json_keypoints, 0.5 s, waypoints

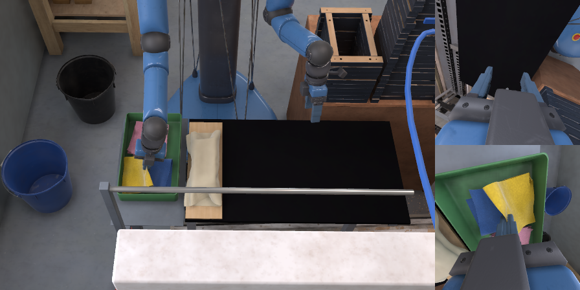R 513 -240 50, 0 -21 -98, -1 -98 21, 3. L 383 306 185, 28 4 -96, -95 -13 -28, 64. Base. Camera 1361 -18 1542, -53 1 -85, 0 100 1
{"right": {"points": [513.2, -214.6, 167.8, 513.4, -228.4, 48.0, 513.3, -251.2, 52.9]}, "left": {"points": [350.2, 301.5, 300.4, 343.4, 301.1, 173.4, 423.3, 311.7, 196.8]}, "base": [0.0, 0.0, 0.000]}

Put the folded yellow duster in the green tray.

{"right": {"points": [513.8, -186.5, 154.0, 513.6, -205.1, 34.8, 513.5, -228.7, 41.0]}, "left": {"points": [350.3, 301.7, 300.4, 343.4, 301.2, 173.4, 423.3, 311.7, 196.8]}, "base": [0.2, 0.0, 0.000]}
